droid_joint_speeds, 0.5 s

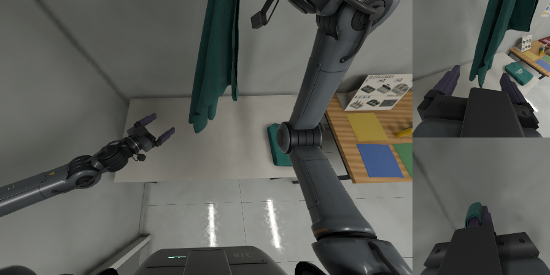R joints 64 6 -7 97 -56 -55 59, 684 -80 979, 90 44 -4, 44 -90 1, 7. L joints 86 77 -122 134 14 -18 69, 475 170 583, 73 -60 -32, -64 -77 0, 94. Torso joints 778. Base. Camera 216 -2 1085, 36 -1 -93, -3 -100 0

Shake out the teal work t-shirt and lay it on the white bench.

[0.05, -0.02, -0.07, -0.04, 0.10, -0.07, -0.02, 0.95, -0.26, -0.11, -0.07, -0.17, 0.39, 0.17, -0.22, 0.00, 0.000, 0.000, 0.000, 0.000]
